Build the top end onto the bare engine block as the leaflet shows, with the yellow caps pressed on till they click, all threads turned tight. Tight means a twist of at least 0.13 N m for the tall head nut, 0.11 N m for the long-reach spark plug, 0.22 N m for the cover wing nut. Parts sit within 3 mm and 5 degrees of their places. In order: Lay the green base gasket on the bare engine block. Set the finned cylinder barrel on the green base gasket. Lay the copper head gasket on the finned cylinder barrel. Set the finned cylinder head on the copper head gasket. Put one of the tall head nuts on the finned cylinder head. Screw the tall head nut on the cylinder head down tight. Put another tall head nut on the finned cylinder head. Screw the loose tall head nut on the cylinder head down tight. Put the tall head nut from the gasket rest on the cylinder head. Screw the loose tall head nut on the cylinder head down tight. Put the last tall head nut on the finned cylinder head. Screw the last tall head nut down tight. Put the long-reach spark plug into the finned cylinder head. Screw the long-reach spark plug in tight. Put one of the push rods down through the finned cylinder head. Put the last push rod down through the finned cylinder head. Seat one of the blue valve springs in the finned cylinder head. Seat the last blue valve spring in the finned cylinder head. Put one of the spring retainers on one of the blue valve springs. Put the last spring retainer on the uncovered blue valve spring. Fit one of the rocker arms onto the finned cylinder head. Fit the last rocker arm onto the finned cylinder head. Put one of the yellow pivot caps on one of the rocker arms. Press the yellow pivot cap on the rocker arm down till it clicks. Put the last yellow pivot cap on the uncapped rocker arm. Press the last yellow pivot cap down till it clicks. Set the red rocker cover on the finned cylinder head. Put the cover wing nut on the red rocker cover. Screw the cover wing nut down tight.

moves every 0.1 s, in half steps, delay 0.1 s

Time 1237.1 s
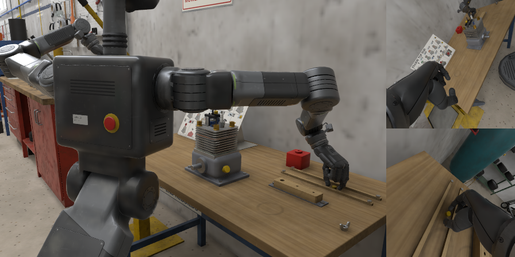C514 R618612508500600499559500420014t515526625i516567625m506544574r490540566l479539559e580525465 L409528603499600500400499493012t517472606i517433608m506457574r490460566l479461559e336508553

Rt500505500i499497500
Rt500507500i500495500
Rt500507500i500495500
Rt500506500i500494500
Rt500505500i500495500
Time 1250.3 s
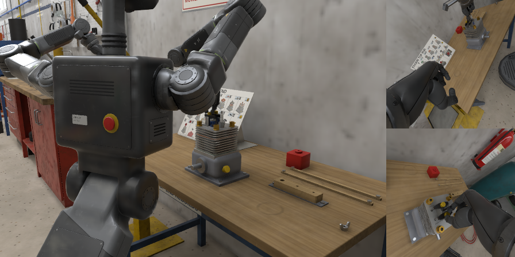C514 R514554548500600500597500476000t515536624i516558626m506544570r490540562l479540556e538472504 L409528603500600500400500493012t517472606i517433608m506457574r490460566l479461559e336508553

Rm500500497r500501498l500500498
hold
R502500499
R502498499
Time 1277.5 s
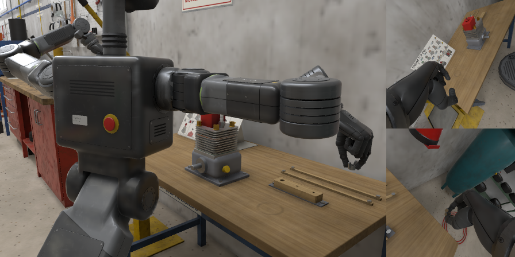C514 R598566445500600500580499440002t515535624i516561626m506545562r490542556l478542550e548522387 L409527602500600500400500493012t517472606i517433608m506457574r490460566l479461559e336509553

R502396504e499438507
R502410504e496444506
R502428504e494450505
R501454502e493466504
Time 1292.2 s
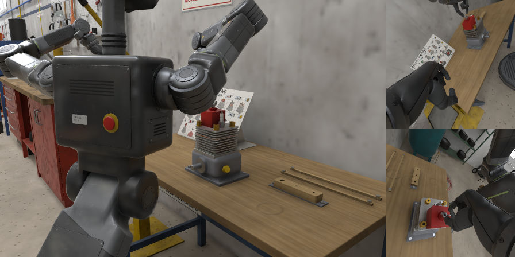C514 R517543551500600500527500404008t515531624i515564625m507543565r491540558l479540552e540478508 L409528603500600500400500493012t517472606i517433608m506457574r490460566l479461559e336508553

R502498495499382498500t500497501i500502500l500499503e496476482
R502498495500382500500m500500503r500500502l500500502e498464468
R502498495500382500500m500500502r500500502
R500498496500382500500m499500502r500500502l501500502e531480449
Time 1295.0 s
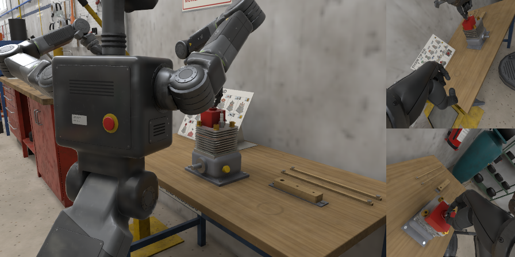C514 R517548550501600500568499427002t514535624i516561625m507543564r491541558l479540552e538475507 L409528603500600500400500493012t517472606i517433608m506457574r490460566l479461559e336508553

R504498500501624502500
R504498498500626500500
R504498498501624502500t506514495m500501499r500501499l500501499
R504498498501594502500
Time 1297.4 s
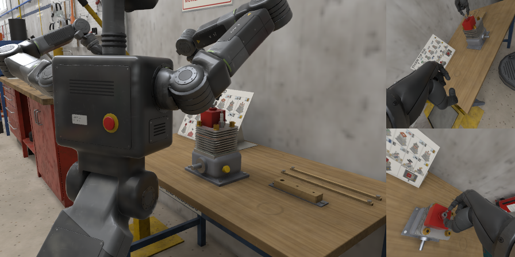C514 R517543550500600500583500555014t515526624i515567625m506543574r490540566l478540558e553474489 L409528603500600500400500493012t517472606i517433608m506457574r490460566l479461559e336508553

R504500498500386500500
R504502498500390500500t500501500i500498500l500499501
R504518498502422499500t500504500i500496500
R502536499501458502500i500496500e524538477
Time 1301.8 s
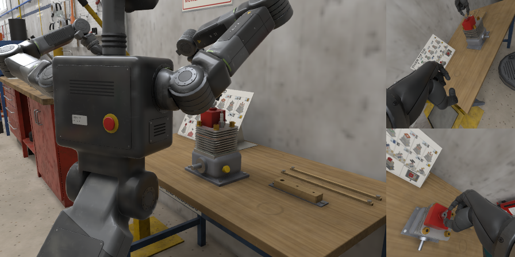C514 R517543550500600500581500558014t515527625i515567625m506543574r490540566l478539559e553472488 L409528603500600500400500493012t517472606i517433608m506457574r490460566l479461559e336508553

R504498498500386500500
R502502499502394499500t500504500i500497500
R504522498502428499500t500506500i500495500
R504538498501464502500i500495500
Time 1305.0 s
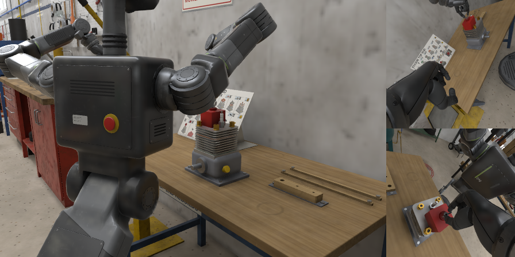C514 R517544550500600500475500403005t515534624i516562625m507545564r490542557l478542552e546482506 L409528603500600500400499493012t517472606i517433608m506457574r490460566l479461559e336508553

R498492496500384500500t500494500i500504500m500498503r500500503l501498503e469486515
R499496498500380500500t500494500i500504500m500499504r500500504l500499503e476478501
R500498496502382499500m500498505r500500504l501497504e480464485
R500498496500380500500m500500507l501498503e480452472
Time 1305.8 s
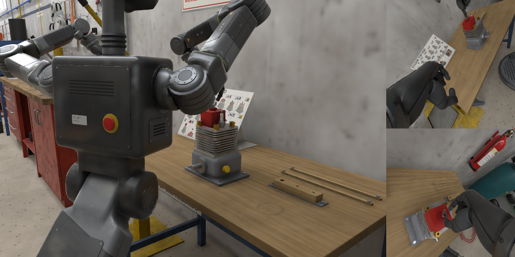C514 R517543550501600500599499483014t515526624i515567625m507543573r490540565l479539559e541471501 L409528603500600500400500493012t517472606i517433608m506457574r490460566l479461559e336508553

R503498496500382500500r500500501
R503498496500384500500
R501498497500382500500
R504498498500384500500
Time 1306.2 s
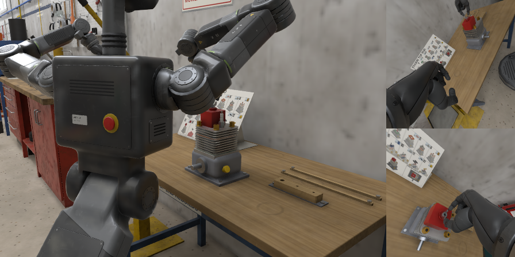C514 R517543550500600500579500562015t515526624i515567625m507544574r490540566l479539559e555474487 L409528603500600500400500493012t517472606i517433608m506457574r490460566l479461559e336508553

R504500498500386500500
R504506498500400500500t500503500i500496500
R504526498501436502500t500504500e536550460
R502536499501472502500i500495500
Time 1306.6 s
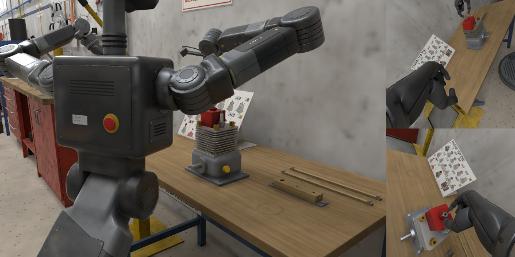C514 R517544549500600500517500599012t515528624i515566625m507544574r490540566l479539559e570488472 L409528602500600500400500493012t517472606i517433608m506457574r490460566l479461559e336508553

R500526500t500503500i501496500
R500508500500514500500t500503500i500500501e500506513
R501502497498556501500t500499500i500499499e484492545
R500500496498594501500t500503499i500494498m500500499r500500499
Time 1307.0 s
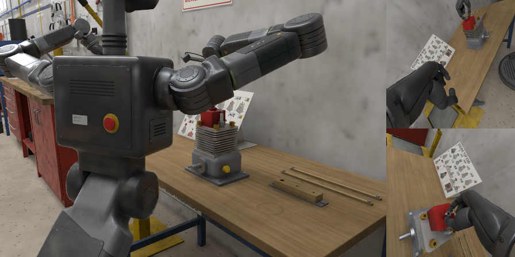C514 R518549550500600500525500597008t515531624i515564626m507544574r490540566l479539559e572491474 L409528603500600500400500493012t517472606i517433608m506457574r490460566l479461559e336508553

R499498498500614500500t501508497i502488496m500500497r500500497l500500498e435446594
R499498498501622497500t502513496i503483495l501500497e413432596
R499498498501624497500t501511497m500500497r500500497
R498496496499626498500m500500497r500500497l501501497e410458584
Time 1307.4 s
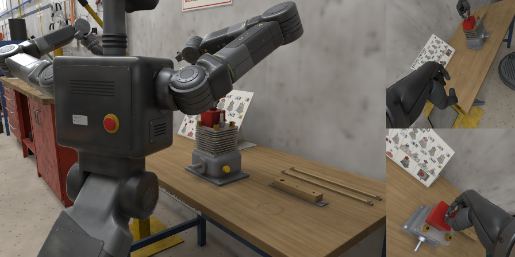C514 R517549550500600500582500557004t515534623i516561625m507544571r490540563l479539557e561483488 L409528603499600500400499493012t517472606i517433608m506457574r490460566l479461559e336508553

R498498496500624500500t502511497m500500497r500500497e408458567
R501498497500624500500m500500497r500500497l500500498e413462554
R501496497500626500500m500500497r500500497l500500498
R501496497498624501500t502509497i501488496m500500497l500500498e457508543
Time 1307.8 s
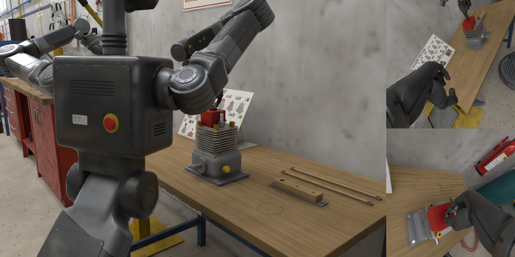C514 R517549550500600501597500474003t515534623i516561625m507544568r490540560l479540554e544475501 L409528603500600500400500493012t517472606i517433608m506457574r490460566l479461559e336508553

R501498497498624501500t502511496i501487495m500500497r500501498l500501498
R500498500500622500500m500500497e497528526
R501498497500624500500r500501499l500501499
R501496497500624500500m500501498r499501499l500501499
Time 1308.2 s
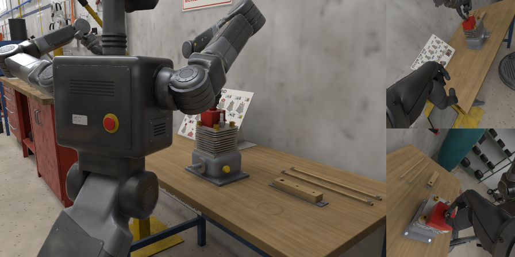C514 R517549550500600500542500409003t515534623i516561625m507544564r490541558l479541552e539478508 L409528603499600500400499493012t517472606i517433608m506457574r490460566l479461559e336508553

R501496497500622500500
R501498497500610500500e531502476
R501496497500570500500r500501499
R501496497t502509498i501490497
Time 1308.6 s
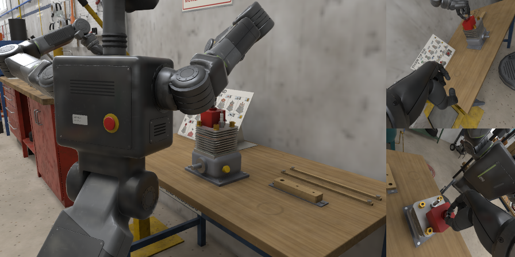C514 R517549550500600499464499407004t515534623i516560625m507545563r490541557l478541551e545481507 L409528603499600500400499493012t517472606i517433608m506457574r490460566l479461559e336508553

Rt502505499i501495499r500501499
Rt502503499i500496499m500500501r500501500
hold
R501488497500496500500t501502499i500498499
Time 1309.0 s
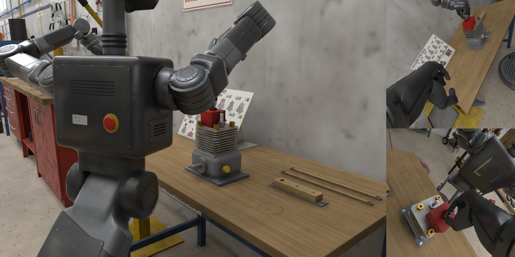C514 R517549550500600499460499408005t515533623i515561625m507545563r490543556l478541551e546481505 L409528603500600500400500493012t517472606i517433608m506457574r490460566l479461559e336508553

R501472497500488500500t500501500i500499500m500500499r500499500
R501464497503458501500t500499500i500501500m500500499
R500474496503418501500t500498500i500502500
R498488496500392500500t500495500i500505500m500500502r500500501l500499501e467490518
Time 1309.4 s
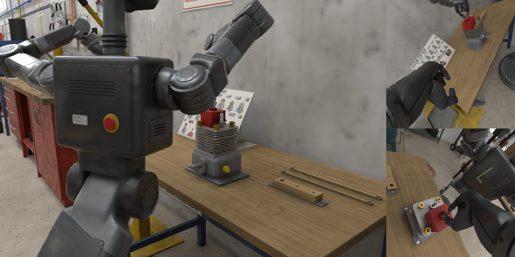C514 R517544550500600501488501401006t515532623i516562625m507545562r490542556l478541551e543479506 L409528603500600500400500493012t517472606i517433608m506457574r490460566l479461559e336508553

R498496496499382498500t500495501r500499504l500499504e470488512
R500496496499382498500i500504500m499499507l500499503
R502498495500380500500m499500506r500499507l501499506e496480487
R502498495500380500500t500499500m500499504e493462472
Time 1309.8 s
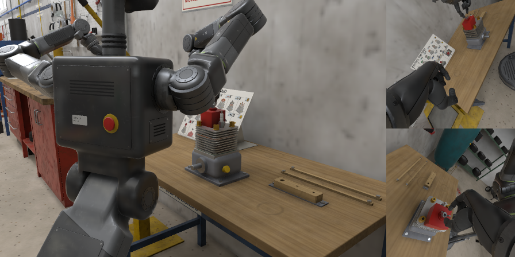C514 R517543550500600500557500418013t515527624i516567625m506544567r490541560l478540555e540477507 L409528603500600500400500493012t517472606i517433608m506457574r490460566l479461559e336508553

R502498495500382500500t500499500m500500502r500500504l501499504
R500498496500382500500m500500502r500500502e525478455
R501498497500380500500m500500502
R503498496500382500500m500500502
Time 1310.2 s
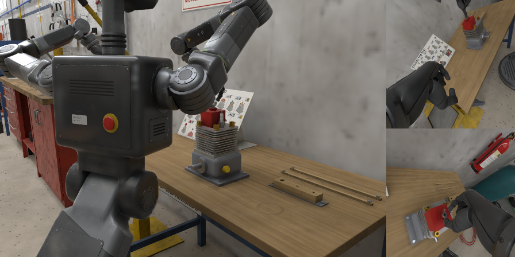C514 R517544550500600500599500488014t515526624i516567625m506544571r490540565l479539559e542472500 L409528603500600500400500493012t517472606i517433608m506457574r490460566l479461559e336508553

R503498496500382500500m500500502
R503498496500382500500m500500502
R503498496500380500500m500500502
R504500498500384500500
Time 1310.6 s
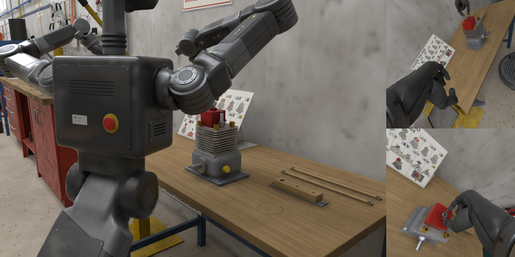C514 R517543549500600500575500566014t515526624i516567625m506544573r490540566l479539559e557476487 L409528603500600500400500493012t517472606i517433608m506457574r490460566l479461559e336508553

R504500498501386502500
R504510498501406502500t500504500i499497500e553562434
R504530498501444502500
R502536499500478500500t500504500i500496500
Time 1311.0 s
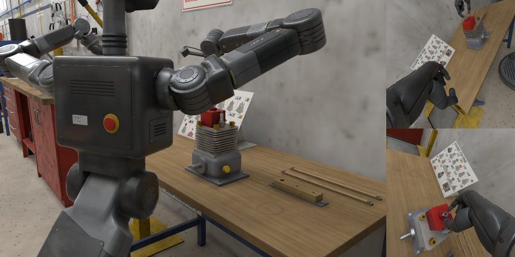C514 R518546549500600500511500599011t515529624i515566625m507544574r490540566l479539559e572490470 L409528602500600500400500493012t517472606i517433608m506457574r490460566l479461559e336508553

R500524500500494500500t500503500i500496500
R500504500500522500500t500501500i501500500e500506518
R501500497500566500500t500502499i500496499
R499500498500600500500t501507498i501491498m500500497r500500498l500500498
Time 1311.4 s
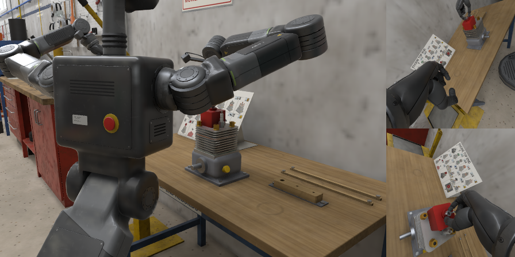C514 R517549549500600500519500598008t515531624i515564625m506544574r490540566l479539559e573492471 L409528603500600500400500493012t517472606i517433608m506457574r490460566l479461559e336508553

R497498499500618500500t501513496i502485495r500500497
R499498498500624500500m500500497l501500497e414438597
R501498497499626498500t501512496i502486495m500500497r500500497
R500496496499624498500t502511497m500500497r500500497l501501497e410458580
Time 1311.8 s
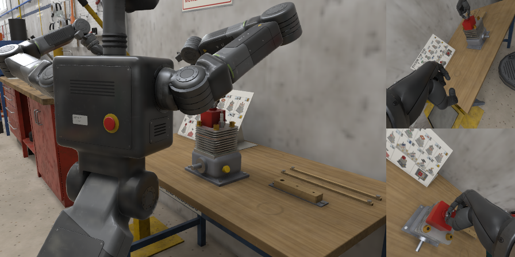C514 R517549550499600500589500545003t514535623i516561625m507544570r490540562l479539556e557481493 L409528603500600500400499493012t517472606i517433608m506457574r490460566l479461559e336508553

R500498496499626498500t502510497i502489497m500500497e405452564
R501496497500624500500t502508498i502491498m500500497r500500497l500500498e416466552
R501496497500622500500t501509497i501490497m500500497l500500498
R501498497500624500500t501511497i501488496m500500497r500501497l500500498e465514542
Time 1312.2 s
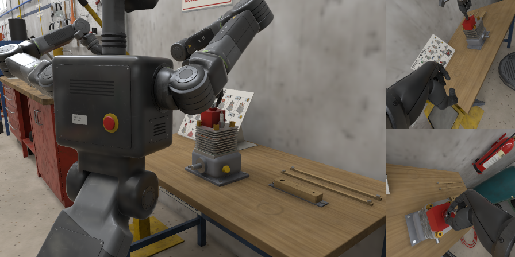C514 R517549550500600500595500470003t515535623i516562625m507544567r490540559l479540554e543475502 L409528603500600500400500493012t517472606i517433608m506457574r490460566l479461559e336508553

R501498497500622500500t501510497m500500497l500501498
R501498497500624500500t501508497i501491497
R501498497500624500500t502508498i501492498m500501498r499501499l500501499
R501498497500624500500t501504499i500496499l500501499
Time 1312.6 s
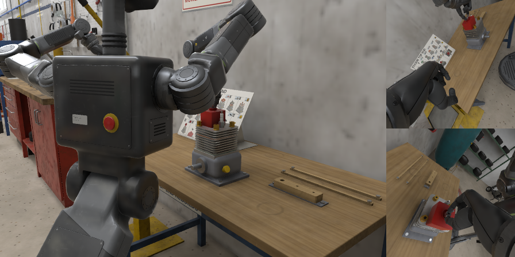C514 R517549550500600500528500404004t515534623i516561625m507544563r490541557l479541552e540480509 L409528603500600500400499493012t517472606i517433608m506457574r490460566l479461559e336508553

R501498497500622500500r499502499l500501500
R501498497500604500500m500500501r500501500
R501498497500562500500
hold
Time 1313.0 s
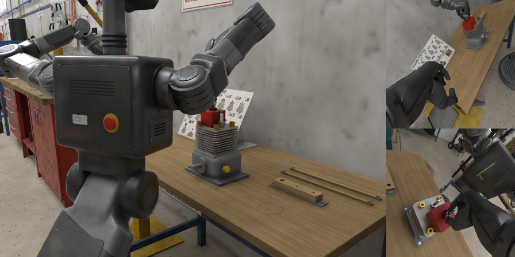C514 R517549550500600499462499407005t515534624i515561625m507545563r490542557l478542551e545482506 L409528603500600500400500493012t517472606i517433608m506457574r490460566l479461559e336508553

hold
hold
R500498496t502506498
R500492496501496502500t501503499i500497499
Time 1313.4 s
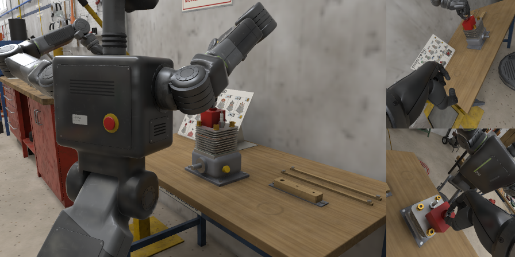C514 R517549550501600499459500409005t515533624i515561625m507545564r490542557l478542552e546482505 L409528603500600500400500493012t517472606i517433608m506457574r490460566l479461559e336508553

R500476496501490502500t500501500i500499500
R501466497500470500500t500499500i500501500
R500470496502430499500i500502500e469486515
R498482496500396500500t500497500i500503500e463488520
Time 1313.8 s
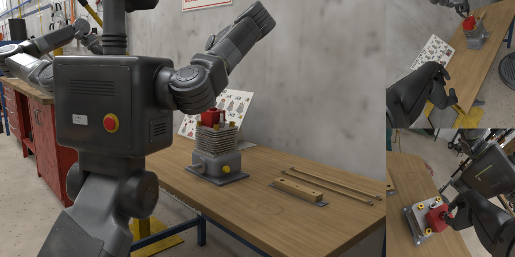C514 R517545550500600500473500404006t515533624i515562625m507545564r490542557l478542552e546481505 L409528603500600500400500493012t517472606i517433608m506457574r490460566l479461559e336508553

R498492496500382500500t500495500i500505500m500498504r500499504l501498503e469488515
R501498497499382498500m500499503e482488504
R503498496500384500500t500496500m499499507l500498505e491482491
R502498495500380500500t500498501m499500506r500498504l500499504e490464474
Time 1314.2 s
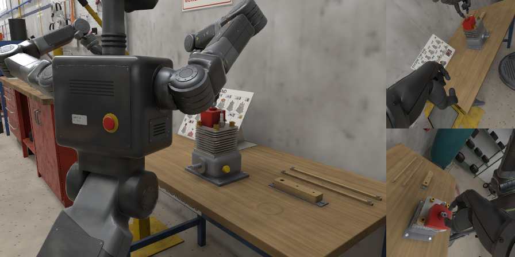C514 R517544550500600500552500414012t515528624i516567625m507544567r490541560l479540554e540478508 L409528603500600500400500493012t517472606i517433608m506457574r490460566l479461559e336508553

R500498496500382500500m500500503l500500504e486446458
R500498496500380500500m500500502r500499503l501500502e502454450
R500498496500382500500m500500502r500500502l501500502
R503498496500380500500
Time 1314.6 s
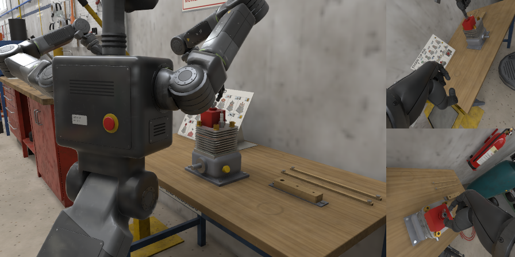C514 R517544550500600500598500482014t515527625i516567625m506543572r490540564l479539559e539470500 L409528603500600500400500493012t517472606i517433608m506457574r490460566l479461559e336508553

R505498496500382500500m500500502r500500502l500500501
R503498496500382500500
R503498496500382500500
R501498497500382500500r500501500
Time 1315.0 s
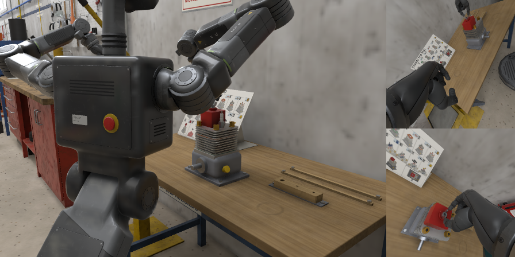C514 R517544549500600500580500560014t515527625i516567625m506543574r490540566l479539560e554473487 L409528603500600500400500493012t517472606i517433608m506457574r490460566l479461559e336508553

R504500498501384502500e580568412
R504506498501398502500t500505500i499498500
R504524500501434502500t500506500i499496500
R502536499500466500500i500496500
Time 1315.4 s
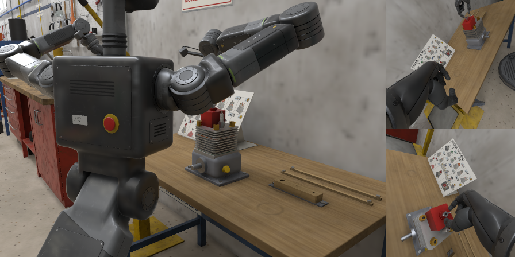C514 R517544549500600500517500599011t515529625i515567625m506543574r490540566l479539560e569485471 L409528602500600500400500493012t517472606i517433608m506457574r490460566l479461559e336508553

R500526500t500503500i500496500
R500510500500510500500i500499500
R501502497500554500500t501505498i501495498m500501499r500500499l500500499
R500500496500592500500t501509497i501492497m500500497r500500497l500500497
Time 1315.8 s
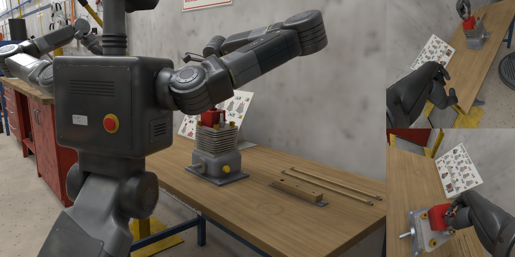C514 R517549549500600500522500598005t515534624i515564625m506543574r490540566l479539560e571488472 L409528603500600500400500493012t517472606i517433608m506457574r490460566l479461559e336508553

R499498498500614500500t501509497i501490497m500500497l501500497
R500496500500622500500t501508497i502489497m500500497r500500497
R499496498501626497500t502509497i502488497m500500497r500500497l501501497e414456597
R501498497501624497500i501490497m500500497
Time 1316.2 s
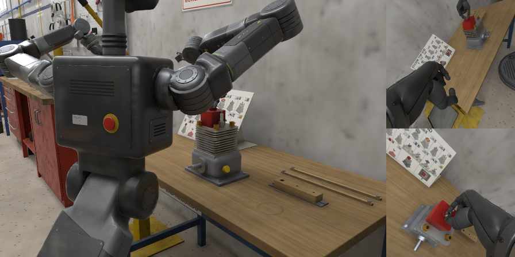C514 R517549550499600500581501559003t515535623i516563625m506544570r490540563l479539557e560481486 L409528603500600500400500493012t517472606i517433608m506457574r490460566l479461559e336508553

R501498497500622500500t502511497i501489497m500500497r500500497l500500498
R501498497500624500500t502509497i501491497m500500497r500500497l500500498
R501498497500624500500t500504499i500496499m500500497l500500498
R501498497500624500500t501505499m500500497r500501498l500501498
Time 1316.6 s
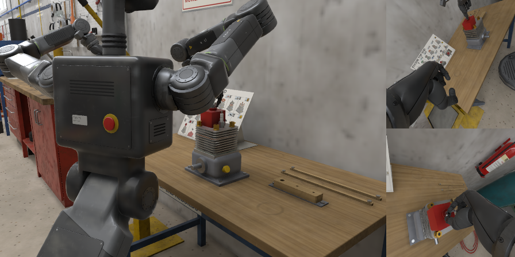C514 R517549550500600500597500477003t515535624i516562625m507544567r490540559l479540554e546478502 L409528603500600500400500493012t517472606i517433608m506457574r490460566l479461559e336508553

R501498497500624500500m500501498
R501498497500622500500t501507498i500494499l500501499e490516520
R502498495500624500500t501506498i500496499r499501499
R500498496500622500500t501508498i501494499
